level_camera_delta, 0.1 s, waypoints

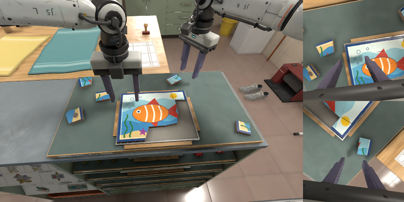R 156 368 467, 0 100 0, -60 0 80, 56. L -93 367 321, -1 100 0, 100 1 6, 72. Base. Head -5 50. Camera 436, 0 77 64, 100 0 0

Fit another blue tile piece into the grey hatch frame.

R447513496501500501500 L412513536500497499500 B500500500 E499499
